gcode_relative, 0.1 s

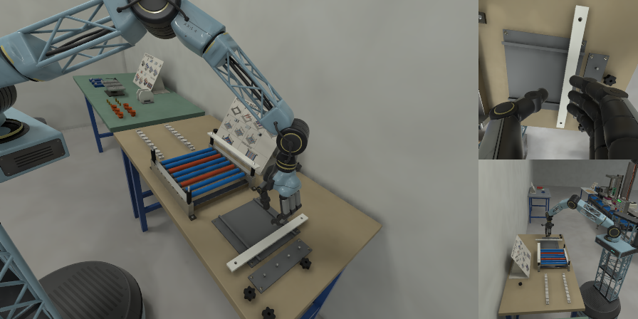R 466 -690 977, 0 1 -100, -29 -96 -1, 36, tips 0 -31 175, 30 29 178, 0 29 178, -30 29 178. Base. Camera -107 -816 1519, 76 37 -53, 49 -87 10

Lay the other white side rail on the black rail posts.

G91 G1 X-6.1 Y-7.0 Z-11.0 A-0.1 B0.0 C-0.9 S36.3
